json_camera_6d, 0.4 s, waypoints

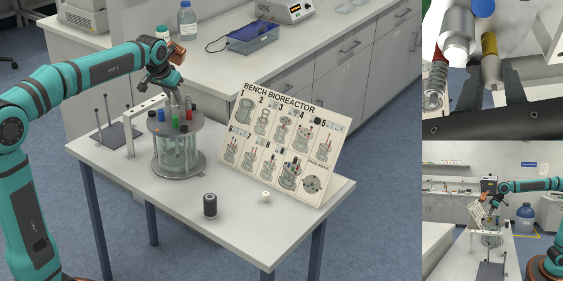R -125 -150 1733, 27 56 79, -83 -29 48, 24. Camera 1072, -3 -84 -55
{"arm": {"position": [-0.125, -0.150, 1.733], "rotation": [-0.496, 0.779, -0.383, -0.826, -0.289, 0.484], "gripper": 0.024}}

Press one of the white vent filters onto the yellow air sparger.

{"arm": {"position": [-0.124, -0.141, 1.740], "rotation": [-0.496, 0.779, -0.383, -0.826, -0.288, 0.484], "gripper": 0.000}}
